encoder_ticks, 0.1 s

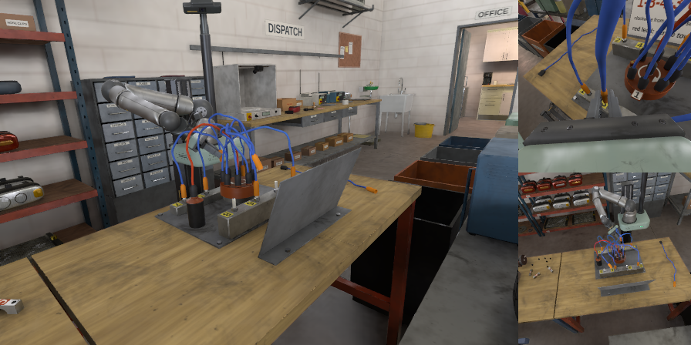R joints 124 72 81 141 -38 30 -53, 337 -149 178, 58 54 -61, 61 -78 -11, 10. Torso joints 591. Base. Camera 1258 -888 444, -66 69 -29, 73 68 -5
3455,2867,2967,3654,1618,2391,1441,10,591,0,0,2048

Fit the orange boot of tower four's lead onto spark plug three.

3409,2887,2877,3655,1533,2317,1395,0,591,0,0,2048
